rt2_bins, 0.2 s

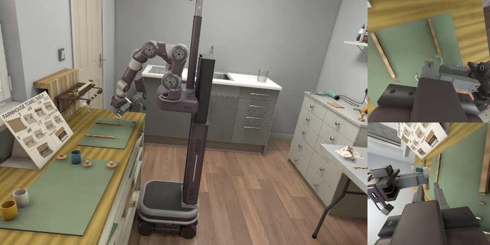R 373 47 133, 46 83 -31, 29 -47 -83, 27. L 404 82 138, 28 -35 -90, -48 -86 18, 1. Base. Camera 34 1681 739, -4 -93 -37, -99 1 10

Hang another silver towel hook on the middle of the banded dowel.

0 128 138 127 140 129 136 182 134 128 134 118 126 137 254 128 128 128
